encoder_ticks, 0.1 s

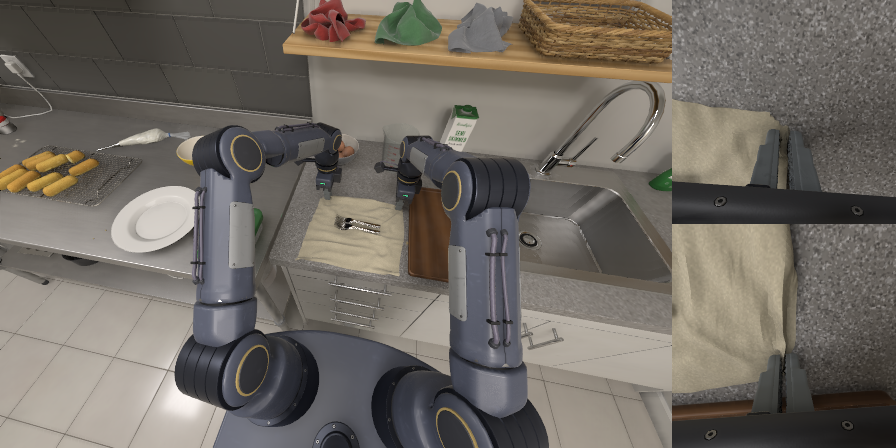R joints -24 61 -22 61 -1 64 102, 608 -86 13, 0 0 -100, 100 0 0, 4. L joints -2 56 10 64 -31 66 -69, 609 157 14, 0 0 -100, 100 0 0, 8. Torso joints 540. Base. Head 11 54. Camera 46 15 634, 58 12 -81, 20 -98 0
1780,2746,1798,2738,2041,2780,3209,4,2030,2681,2157,2779,1699,2802,1268,8,540,0,0,2048,2177,2659

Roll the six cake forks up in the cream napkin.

1778,2744,1798,2744,2041,2777,3210,1,2030,2679,2156,2790,1698,2794,1271,5,539,0,0,2048,2177,2659
